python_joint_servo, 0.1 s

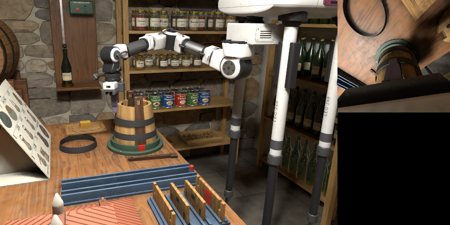R joints 63 106 -96 100 -73 82 65, 730 -111 148, -4 3 -100, -50 -87 0, 0. Torso joints 665. Base. Camera 935 1109 502, -33 -90 -29, -94 33 2
arm.servo_j([1.104, 1.842, -1.681, 1.752, -1.272, 1.437, 1.127])
arm.gripper.move(0.000)
torso.move(0.665)
base.move(0.000, 0.000, 0.000)

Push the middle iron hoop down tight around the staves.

arm.servo_j([1.099, 1.830, -1.696, 1.749, -1.286, 1.426, 1.124])
